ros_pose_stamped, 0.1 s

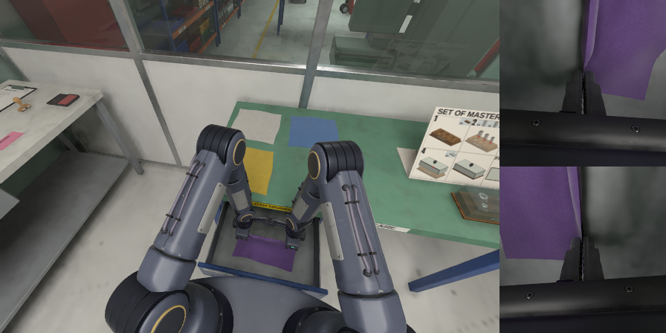R 388 -94 716, 0 0 -100, 100 -2 0, 2. L 392 94 716, 0 -1 -100, -100 2 0, 2. Base. Head 10 50. Camera 50 13 1586, 63 11 -77, 17 -98 0
right_pose: {position: {x: 0.3881, y: -0.0941, z: 0.7156}, orientation: {x: 0.713, y: 0.701, z: 0.000, w: 0.000}}
right_gripper: {position: 0.0021}
left_pose: {position: {x: 0.3921, y: 0.0937, z: 0.7161}, orientation: {x: 0.699, y: -0.715, z: 0.004, w: 0.002}}
left_gripper: {position: 0.0023}
base: {forward: 0.0000, left: 0.0000, turn_left: 0.000}
head: {pan: 0.174, tilt: 0.873}

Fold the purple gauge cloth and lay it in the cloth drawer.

right_pose: {position: {x: 0.3889, y: -0.0941, z: 0.7140}, orientation: {x: 0.713, y: 0.701, z: -0.001, w: 0.001}}
right_gripper: {position: 0.0000}
left_pose: {position: {x: 0.3928, y: 0.0946, z: 0.7140}, orientation: {x: 0.702, y: -0.712, z: 0.000, w: 0.000}}
left_gripper: {position: 0.0000}
base: {forward: 0.0000, left: -0.0001, turn_left: 0.000}
